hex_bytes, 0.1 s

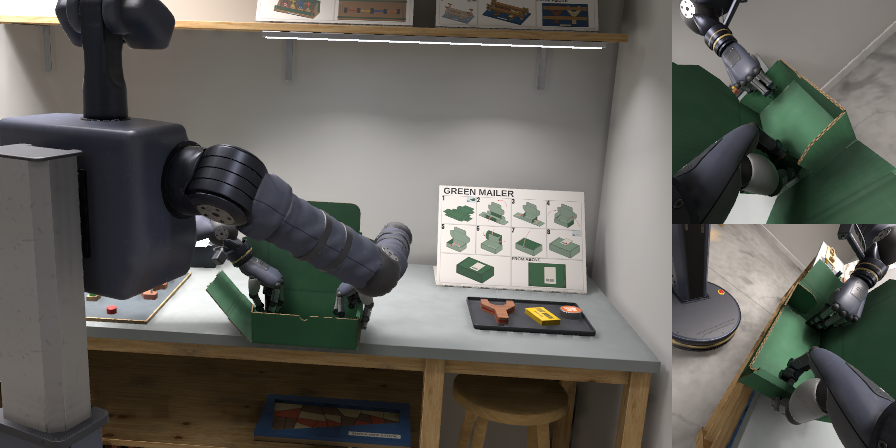R 68 615 1581, 14 99 2, -98 13 18, 11, tips 16 33 124, 22 56 123, 6 62 123, -10 42 51, -22 42 51. L -145 619 1645, 1 100 9, -99 0 11, 0, tips 16 -39 124, 24 -52 126, 7 -49 123, -10 -43 56, -22 -42 51. Base. Camera 1504, 1 23 97, 100 -3 0

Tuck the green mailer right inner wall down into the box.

80580D81B800800800FFF80A7EE802800800800800800800800800800800800800800800800800800800FFF800800800800800800800800800800800800800800800800800800
